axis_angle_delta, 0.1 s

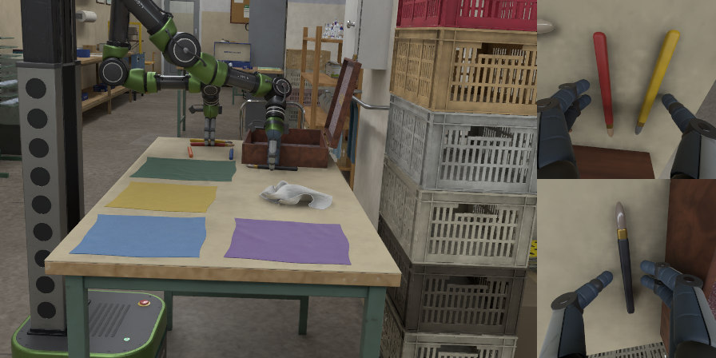R 614 -47 873, 0 7 -100, 6 100 7, 38, tips 0 -28 145, 12 27 147, -12 27 147. L 371 321 872, 0 0 -100, -5 100 0, 99, tips 0 59 145, 12 -58 146, -12 -58 146. Base. Camera 602 -1899 1286, 0 97 -25, 100 1 5

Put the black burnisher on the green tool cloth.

right position: 0.0 0.0 -0.5; gripper: 3.7; thumb: 0.0 0.0 0.0; index: 0.0 0.0 0.0; middle: 0.0 0.0 0.0
left position: 0.0 0.0 -0.5; gripper: 10.0; thumb: 0.0 0.0 0.0; index: 0.0 -0.1 0.0; middle: 0.0 -0.1 0.0
base: 0.0 0.0 0.0
